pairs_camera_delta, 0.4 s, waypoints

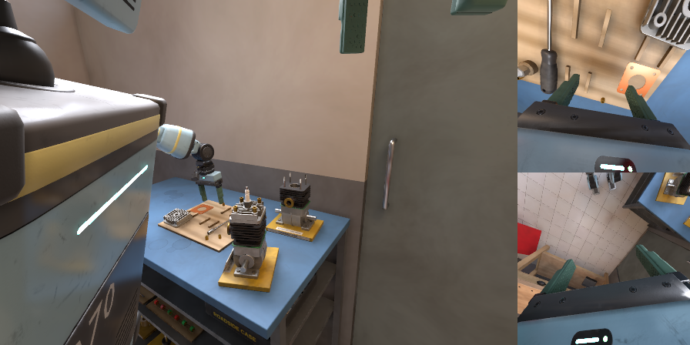R 94 -104 172, 4 95 30, -14 -29 95, 110. L -195 114 1065, 13 94 31, -84 -6 54, 84. Base. Camera 489, -4 -95 -30

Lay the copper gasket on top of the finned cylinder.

R: position x=+0 y=+0 z=+0 rotation rx=+0.1 ry=+0.0 rz=-0.1 | L: position x=-27 y=+9 z=+24 rotation rx=-1.1 ry=-1.3 rz=+5.4
